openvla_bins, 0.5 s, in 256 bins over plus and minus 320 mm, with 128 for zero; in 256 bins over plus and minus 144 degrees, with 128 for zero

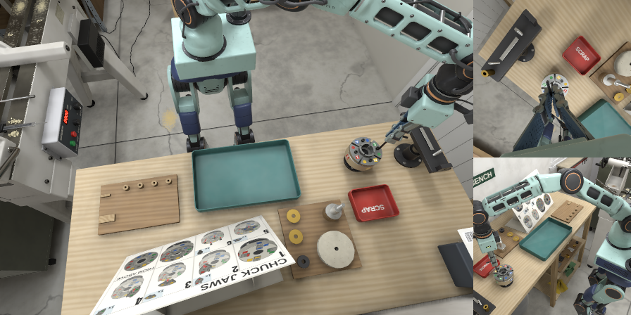R 426 -59 696, 1 42 91, -38 84 -38, 4. Base. Camera 809, -2 -41 -91

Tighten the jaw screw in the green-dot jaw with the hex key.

131 124 130 127 107 82 0 128 128 128
